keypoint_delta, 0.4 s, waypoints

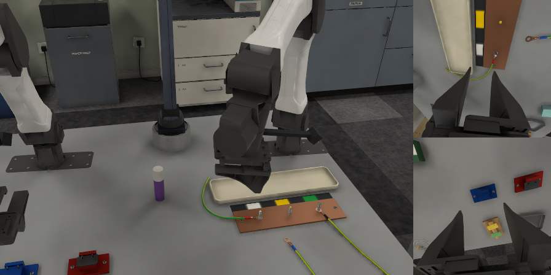R -335 479 473, 1 100 4, 99 -2 15, 75. L 105 506 630, -11 98 16, 2 16 -99, 40. Camera 594, 1 54 84, 100 -1 0

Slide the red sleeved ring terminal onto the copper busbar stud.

R500500500 L504488508500500501500500501
